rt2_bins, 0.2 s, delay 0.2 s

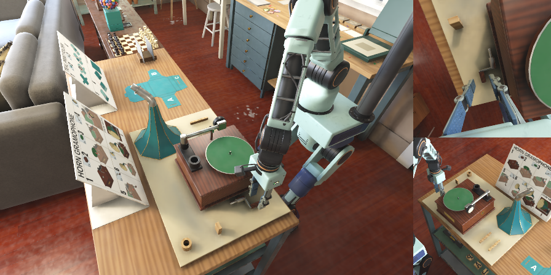R 420 207 72, -1 0 -100, -2 -100 0, 41. Base. Camera 767 506 794, -32 -62 -72, -90 44 1

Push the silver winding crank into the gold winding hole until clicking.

0 129 128 120 128 128 128 204 128 128 128
